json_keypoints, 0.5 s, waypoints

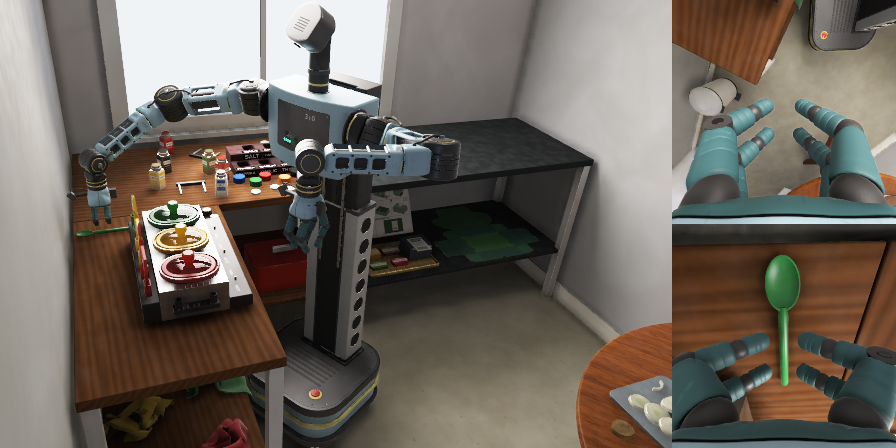R 481 -524 34, 0 0 -100, -51 -86 0, 24, tips 19 -20 109, 19 20 109, -19 20 109, -19 -20 109. L 419 280 279, 0 0 -100, -100 4 0, 21, tips 19 19 131, 19 -19 131, -19 -19 131, -19 19 131. Base. Camera 1343 1040 1013, -70 -51 -49, -62 78 6
{"right": {"points": [480.8, -523.6, 154.0, 491.8, -504.8, 34.0, 469.5, -542.5, 34.0], "thumb": [18.5, -20.2, 108.8], "index": [18.6, 19.8, 108.9], "middle": [-18.6, 20.1, 108.7], "ring": [-18.6, -19.9, 108.7]}, "left": {"points": [418.9, 280.3, 399.5, 398.1, 281.2, 279.5, 439.4, 279.7, 279.4], "thumb": [18.5, 18.9, 130.7], "index": [18.6, -18.6, 130.9], "middle": [-18.6, -18.9, 130.9], "ring": [-18.6, 18.7, 131.0]}, "base": [0.0, 0.0, 0.000]}

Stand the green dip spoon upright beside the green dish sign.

{"right": {"points": [480.5, -523.1, 110.4, 491.6, -504.2, -9.6, 469.4, -542.3, -9.6], "thumb": [18.5, -20.7, 108.8], "index": [18.6, 19.9, 108.8], "middle": [-18.6, 20.0, 108.8], "ring": [-18.6, -19.8, 108.8]}, "left": {"points": [418.8, 280.5, 399.5, 397.9, 281.2, 279.5, 439.4, 279.8, 279.4], "index": [18.6, -18.7, 130.8], "middle": [-18.6, -19.6, 130.7], "ring": [-18.6, 18.9, 130.7]}, "base": [-0.1, 0.1, 0.000]}
